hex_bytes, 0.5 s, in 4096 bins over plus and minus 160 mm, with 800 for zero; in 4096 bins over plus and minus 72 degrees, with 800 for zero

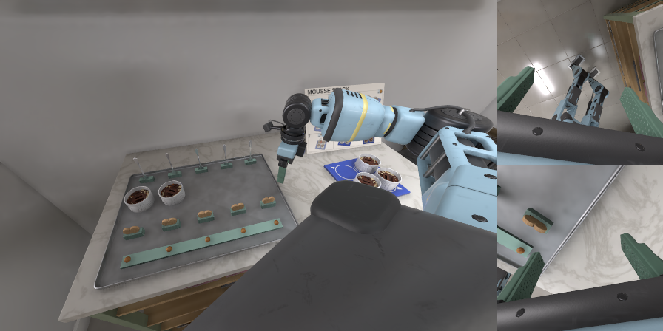R 126 407 434, 0 100 0, 43 0 90, 98. L -395 202 -126, 0 100 -1, 36 1 93, 110. Base. Head -39 42. Camera 537, 0 67 74, 100 0 0

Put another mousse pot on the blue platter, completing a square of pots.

D375268158078017DD1B5800800800800800800000800800800800800
